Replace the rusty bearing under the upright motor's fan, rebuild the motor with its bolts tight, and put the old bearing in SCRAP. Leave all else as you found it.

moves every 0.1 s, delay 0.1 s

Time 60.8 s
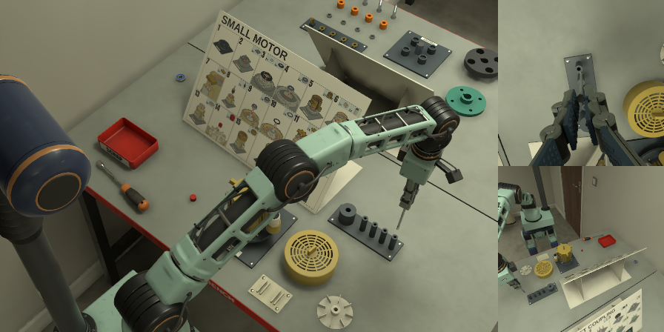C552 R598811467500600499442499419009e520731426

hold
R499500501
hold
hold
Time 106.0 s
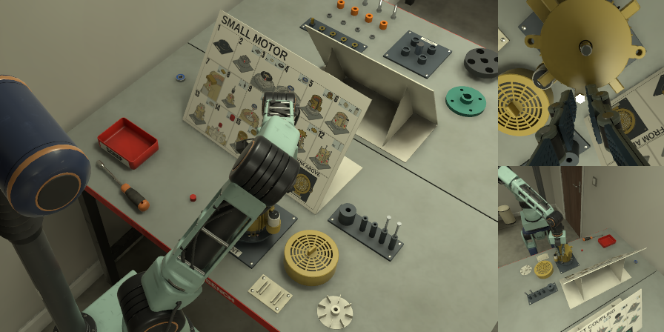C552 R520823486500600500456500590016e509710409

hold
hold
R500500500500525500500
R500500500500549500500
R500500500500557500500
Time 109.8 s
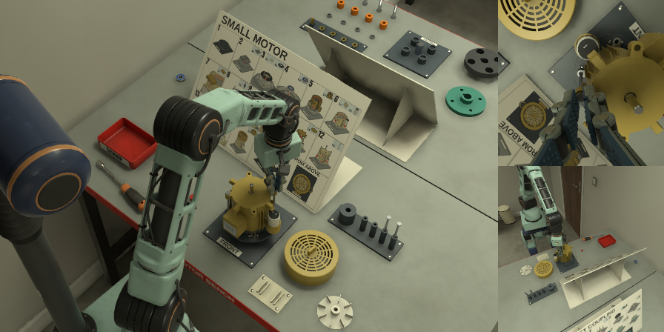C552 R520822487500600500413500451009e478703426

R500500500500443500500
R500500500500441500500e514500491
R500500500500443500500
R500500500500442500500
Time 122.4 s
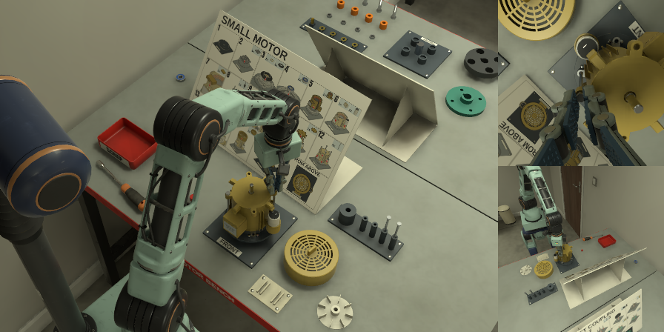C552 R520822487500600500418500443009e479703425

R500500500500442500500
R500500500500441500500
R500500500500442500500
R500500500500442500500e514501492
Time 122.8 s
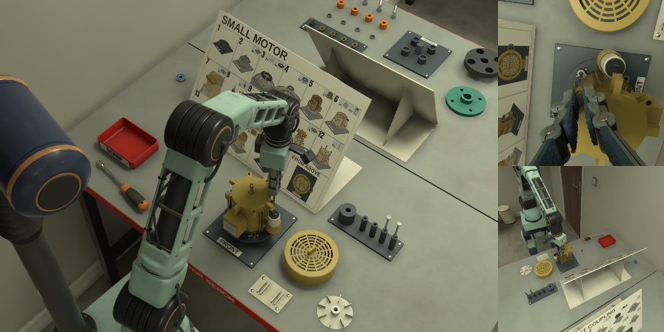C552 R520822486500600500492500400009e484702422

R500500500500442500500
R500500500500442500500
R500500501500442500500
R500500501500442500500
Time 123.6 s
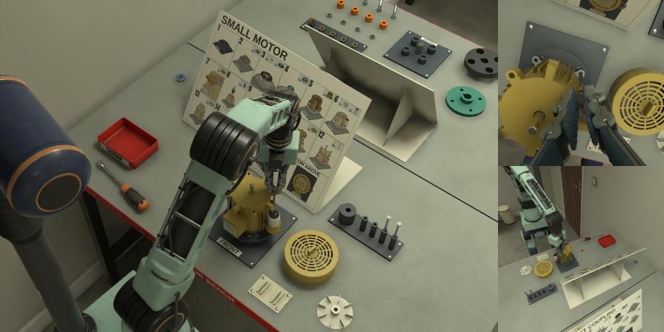C552 R520822486500600500600500508009e494704416

R499500501500441500500e516504492
R499500501500442500500
R499500501500441500500
R499500501500442501500
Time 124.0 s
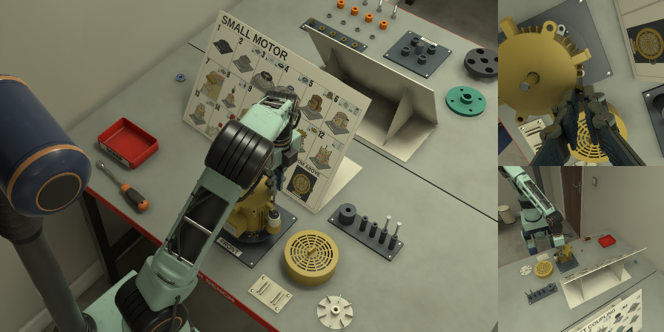C552 R521822486500600499566500575009e499705414

R499501501500441501500
R499501500500441501500
R499501500500446500510
R499500500500466500507
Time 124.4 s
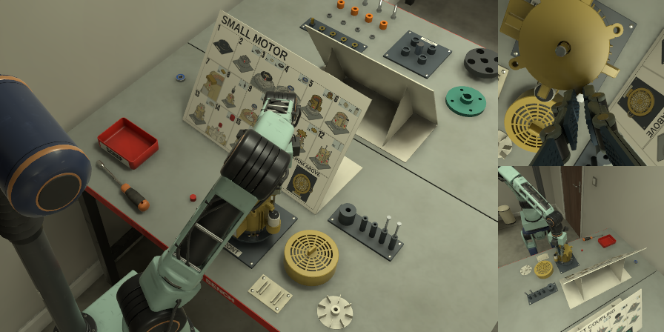C552 R521822486500600500485500599009e506708411

R499500500500488501500
hold
hold
hold
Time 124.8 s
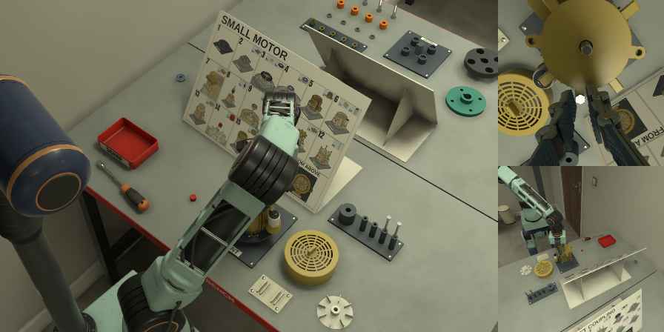C552 R520822486499600500456500590016e508709409

R500501500500525500500
R500501500500549500500
R500500500500557500500
R500499500500559500500e486494506
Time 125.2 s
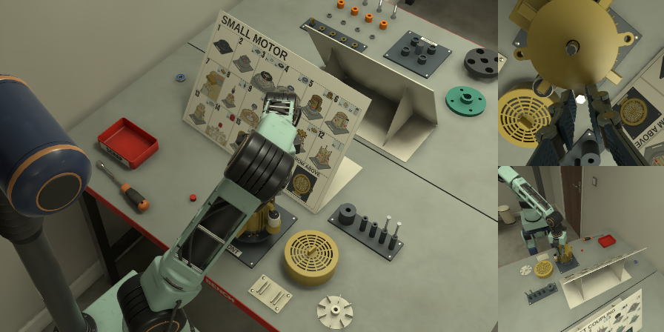C552 R520823486499600500489500599016e505708411

R500499500500559499500
R500500500500557499500
R500500500500558500500
R500500500500559500500
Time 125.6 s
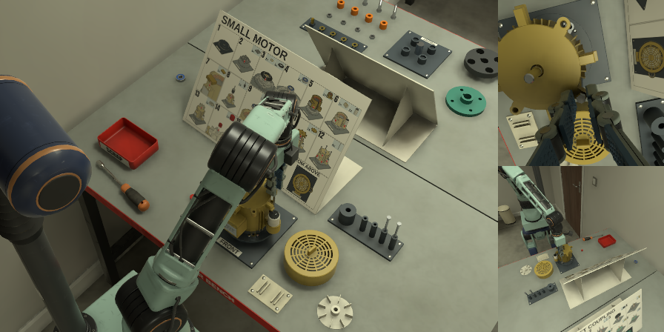C552 R520822486500600500569500572016e499705414

R500500500500559500500
R500500500500558500500
R500500500500557500500
R500500500500558500500
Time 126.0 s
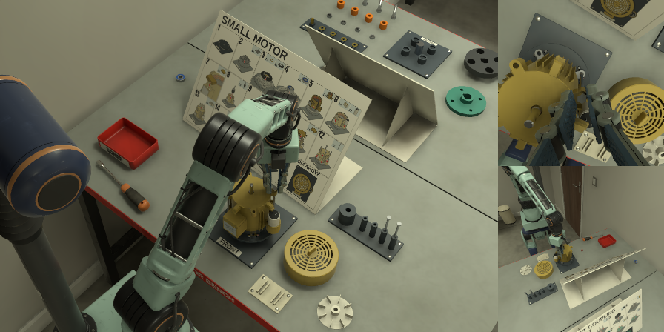C552 R520822486500600500600500492016e493704417

R500500500500558500500
R500500500501559500500
R500500500501558500500
R500500500500558500500
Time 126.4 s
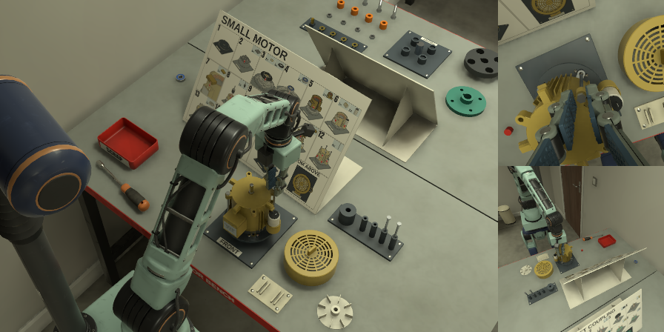C552 R520822487500600500559500419016e487703420

R500500500500558500500
R500500500500559500500
R500500500500558500500
R500500500500559500500
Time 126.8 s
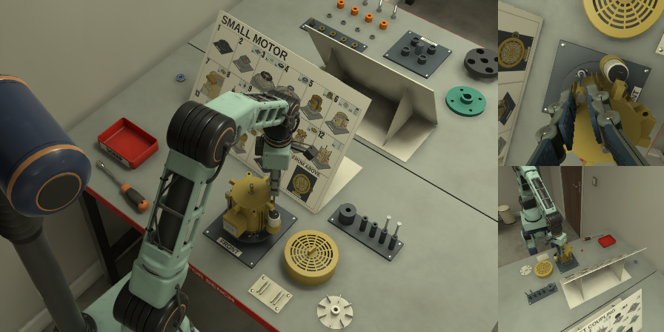C552 R520822486500600500477500403016e482702423

R500500500500558500500
R500500500500558500500
R500500500500559500500
R500500500500555500484e492501505
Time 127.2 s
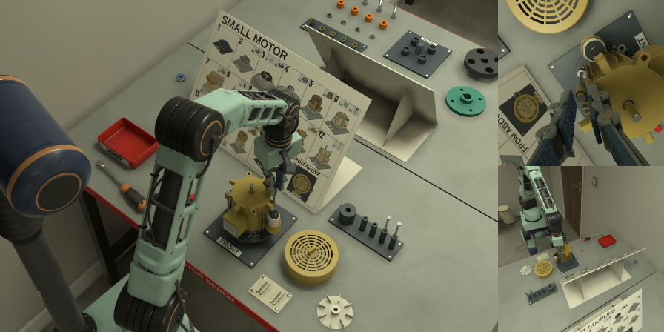C552 R520822487500600500411500455016e477703426

R499500500500534500500
hold
hold
hold
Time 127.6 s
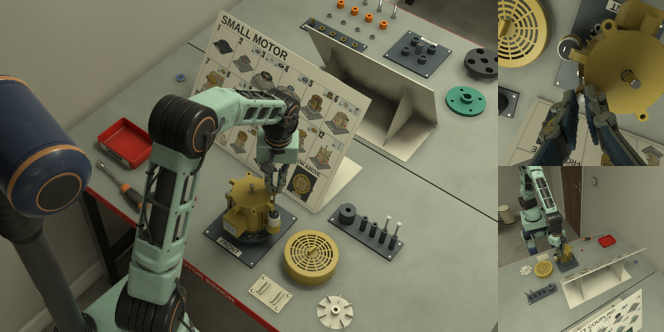C552 R520822487501600500400501507009e475703428

hold
hold
hold
R500500499500477500500
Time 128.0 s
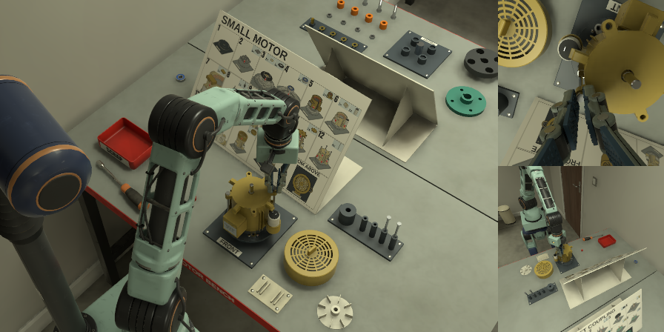C552 R520822487501600500400501506009e475703428

R500500499500453500500
R500500499500443500500
R500500500500444500500
R500500500499445500500
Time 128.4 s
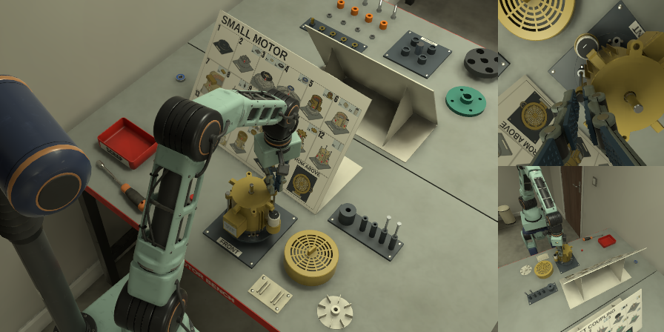C552 R520822487501600500412501452009e478702426

R500500500499444500500
R500500500500443500500
R500500500500444500500
R501500500500444500500
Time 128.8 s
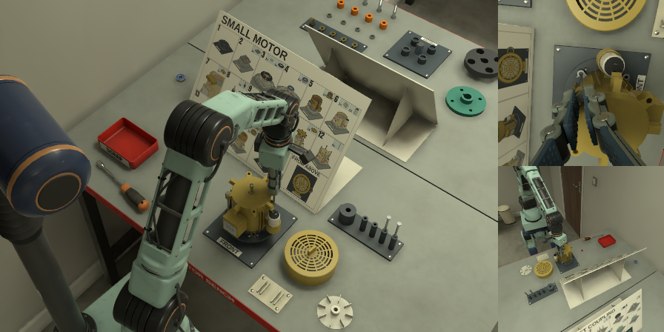C552 R520822487500600500477500403009e482702423

R501499500500443500500
R501499500500443500500
R500499501500443500500
R500499501500444500500
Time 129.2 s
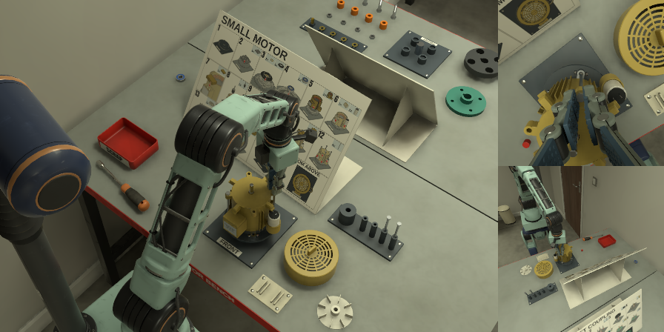C552 R520822486500600500566500425009e488703419

R500499501499444500500e515503493
R500499501499443500500
R500499501500443500500
R500499501501443500500
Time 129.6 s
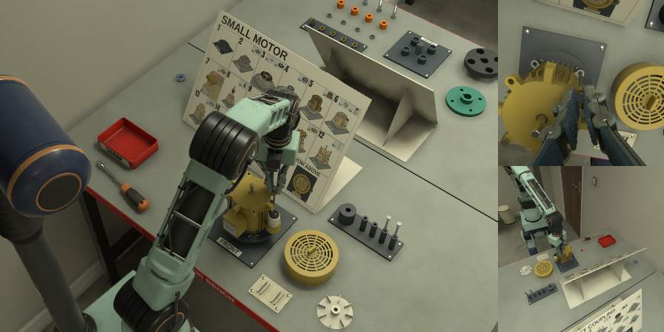C552 R520822486500600499599500488009e493704417

R500499501500443500500
R499499501500444501500
R499499501500443501500
R499499501500443500500
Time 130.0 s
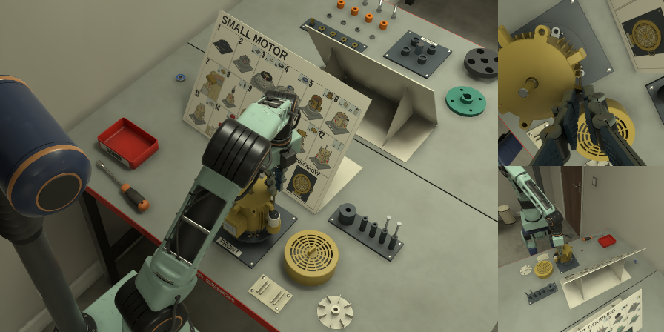C552 R521822486500600500575500566009e498705414

R499499501500443500500
R499498501500444501500
R499498500500448501500
R499499500500467500500
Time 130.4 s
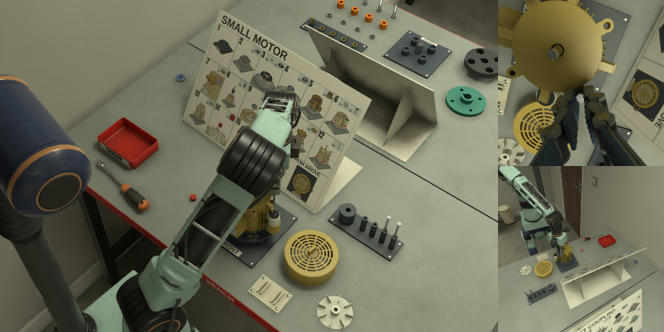C552 R521822486500600500499500600009e504707411

R499501500500487500500
hold
hold
R499494500
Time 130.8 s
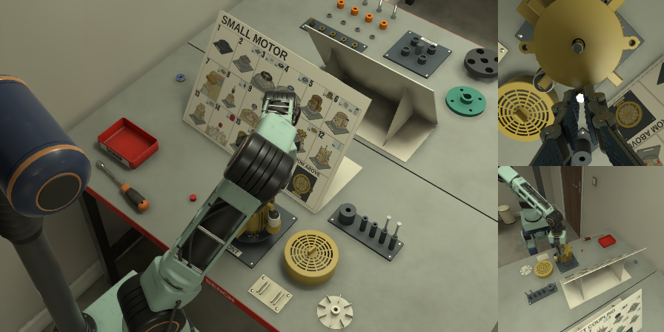C552 R521822486500600500470500595009e506708410

R499487500
R499478500500499500500e497494492
R500470500
R500464500500499501500
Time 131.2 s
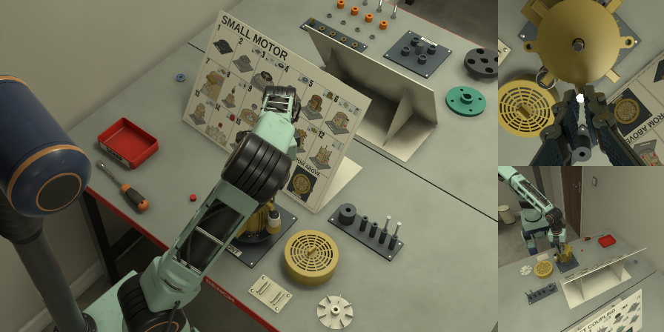C552 R520816486500600500469500595009e505707408

R500460500500499500500
R500459500500498500500
R500460500
R500463500
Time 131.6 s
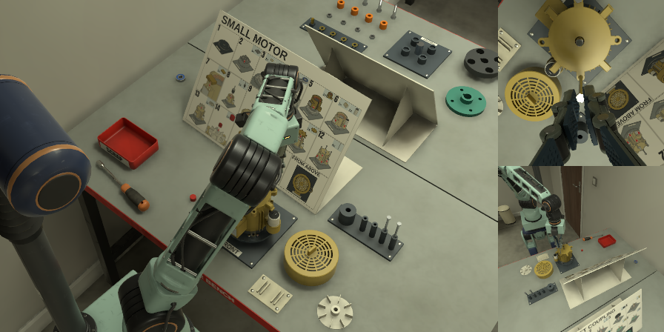C552 R520800486500600501467499594009e500702404

R500470500499499500500
R500483500
hold
R501500500
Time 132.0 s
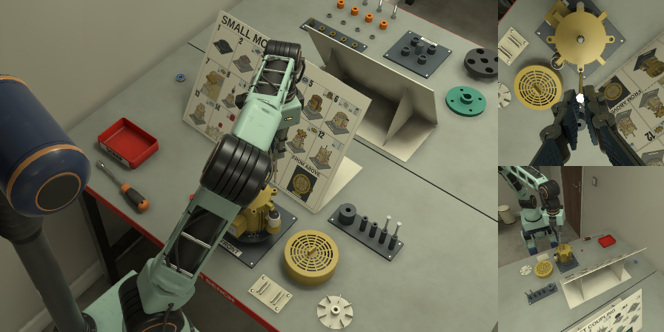C552 R520787486500600500466500594009e497700402

hold
R502499500500503500500
R513496498501521500500
R526492497501540500500
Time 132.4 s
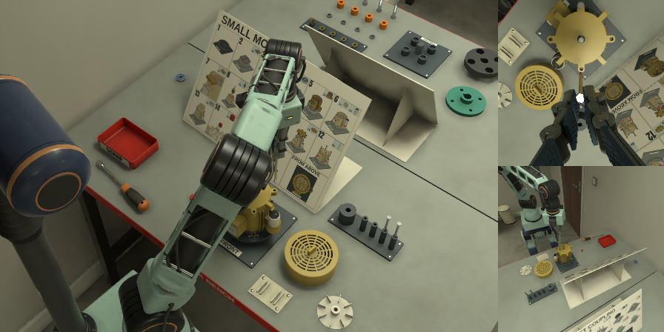C552 R521786486500600500467500594009e497700402

R536492495501551500500
R543496494500557500500
R545498494500557500500
R547499494500557500500
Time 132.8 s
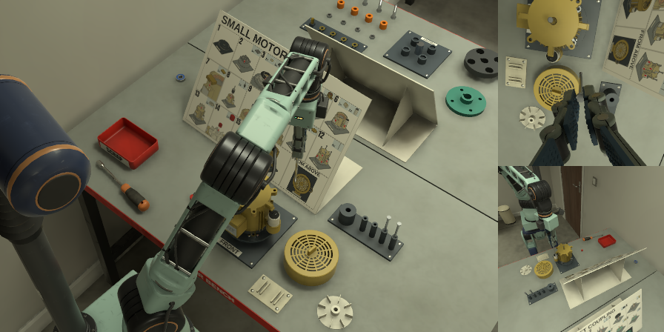C552 R535784484499600500537500593009e498701404

R546500493500557500500
R548500493500559499500
R548501493500559499500
R545502494500557499500e519519512
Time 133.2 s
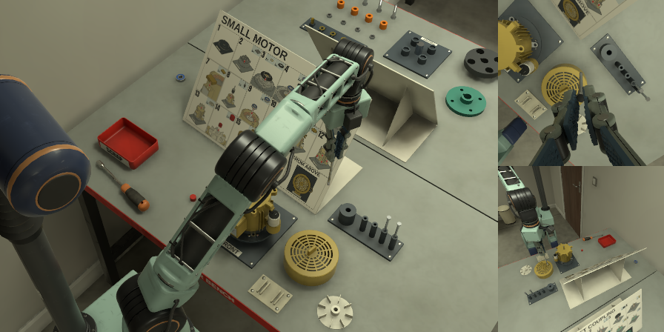C552 R558784481499600500598501521009e506708411

R541506494500557499500
R539511494500559499500
R533515496500558500500
R528519496500558500500
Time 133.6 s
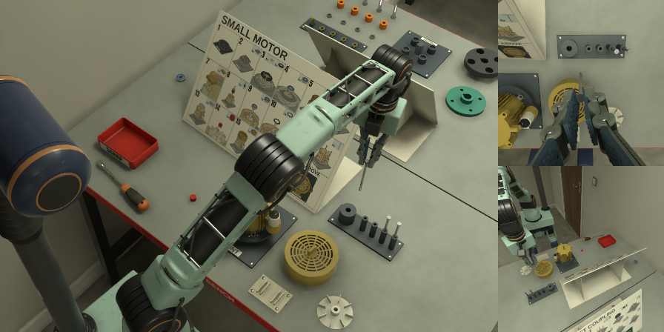C552 R574786478499600500586500448009e512715415

R523525497500558499500
R518529498500558499500
R512535498500558499500
R508540499500558499500
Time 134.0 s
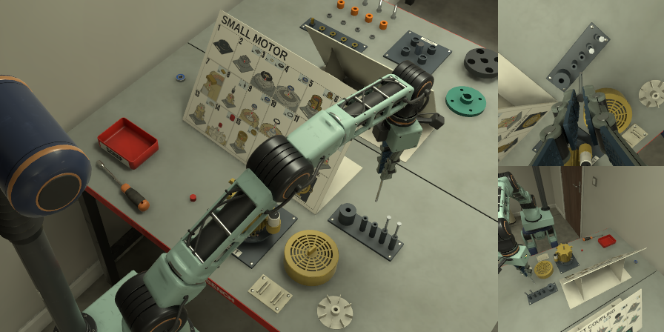C552 R584797477499600500517500401009e516723421

R504539499500553499500
R502534500500544499500
R501521499500527499500
hold
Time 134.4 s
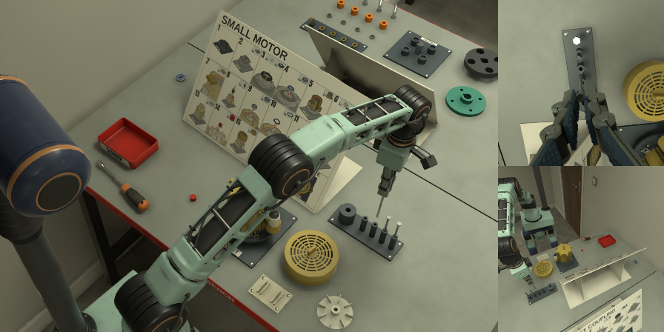C552 R586813477500600499443499418009e517726425

hold
hold
R500508501
R500516501500500501500
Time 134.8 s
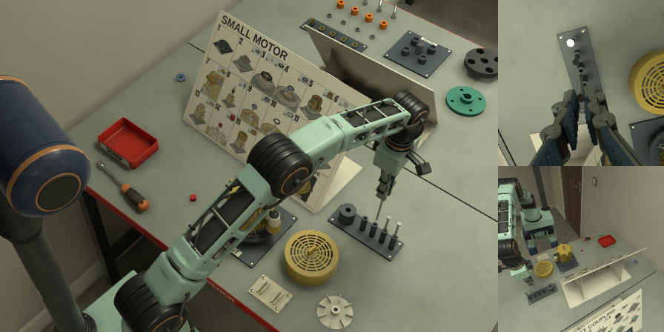C552 R586815477500600499436500423009e516726425

R500516500
R500511500
hold
hold
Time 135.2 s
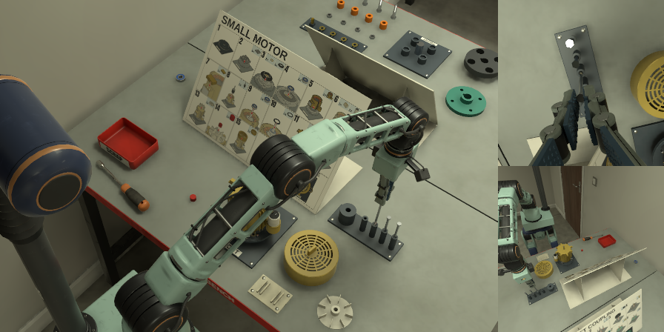C552 R586821477499600499436499423009e518728426

R500500500
hold
R500502500
R500510500
R500519500
